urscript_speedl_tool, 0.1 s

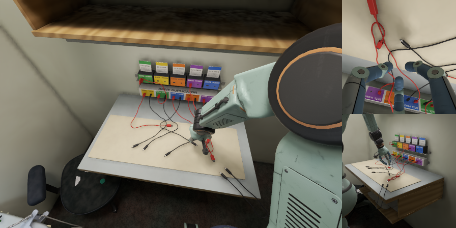R 136 609 377, 9 92 37, -93 -5 37, 26, tips 0 -21 147, 19 11 147, -18 10 146. Base. Head 8 50. Camera 1554, 0 77 64, 100 0 0

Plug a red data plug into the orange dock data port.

speedl(in_tool([0.020, -0.019, 0.018, 0.26, -0.09, -0.63]), a=5)
rq_move(208)
set_thumb([0.000, 0.000, 0.000])
set_index([0.000, 0.000, 0.000])
set_middle([0.000, 0.000, 0.000])
set_base([0.000, 0.000, 0.00])
set_head([0.00, 0.00])
